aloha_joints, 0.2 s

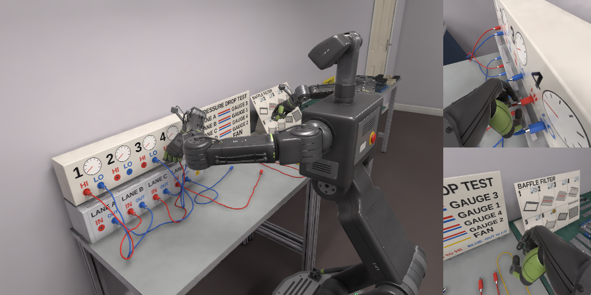R joints 85 79 -87 125 50 -62 114, 491 -304 189, 35 47 -81, 71 -69 -9, 4, tips 17 33 107, 18 61 108, 6 43 74, -10 40 66, -22 39 59. L joints 85 41 -83 88 53 -95 147, 615 272 175, 48 -23 -85, 1 -97 26, 8, tips 18 -31 107, 19 -64 108, 7 -43 73, -10 -41 64, -21 -39 58. Torso joints 423. Base. Camera -333 972 738, 62 -66 -42, -74 -66 -6
[1.490, 0.715, -1.447, 1.533, 0.923, -1.658, 2.567, 0.08, 0.018, -0.031, 0.107, 0.019, -0.064, 0.108, 0.007, -0.043, 0.073, -0.010, -0.041, 0.064, -0.021, -0.039, 0.058, 1.479, 1.381, -1.514, 2.184, 0.875, -1.079, 1.987, 0.05, 0.017, 0.033, 0.107, 0.018, 0.061, 0.108, 0.006, 0.043, 0.074, -0.010, 0.040, 0.066, -0.022, 0.039, 0.059, 0.423, 0.000, 0.000, 0.000]

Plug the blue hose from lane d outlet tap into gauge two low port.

[1.489, 0.714, -1.448, 1.531, 0.923, -1.657, 2.567, 0.10, 0.018, -0.029, 0.107, 0.018, -0.064, 0.108, 0.007, -0.044, 0.075, -0.010, -0.040, 0.066, -0.021, -0.039, 0.059, 1.478, 1.379, -1.514, 2.182, 0.875, -1.079, 1.987, 0.05, 0.017, 0.033, 0.107, 0.018, 0.061, 0.108, 0.006, 0.043, 0.075, -0.010, 0.040, 0.066, -0.021, 0.039, 0.059, 0.423, 0.000, 0.000, 0.000]
